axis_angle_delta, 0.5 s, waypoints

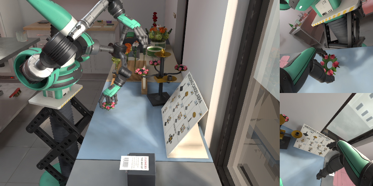R 451 -40 469, -1 0 -100, 100 0 -1, 96, tips 15 -12 123, 21 106 124, 4 106 125, -13 107 122, -28 104 102. L 270 63 56, -2 -2 -100, 68 73 -3, 77, tips 15 -1 124, 24 -95 125, 6 -92 125, -10 -41 60, -22 -40 54. Base. Camera 718 -1024 743, -20 86 -46, 97 23 1

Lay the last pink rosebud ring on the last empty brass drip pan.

right position: 0.0 0.0 0.0
left position: 14.8 2.1 11.6; rotation: 0.01 0.00 1.00 27.6; gripper: 6.3; thumb: 0.1 -0.6 0.0; index: -0.1 0.5 0.1; middle: 0.0 0.2 0.0; ring: 0.0 0.0 0.0; little: 0.0 0.0 0.0
base: 0.0 0.0 0.0
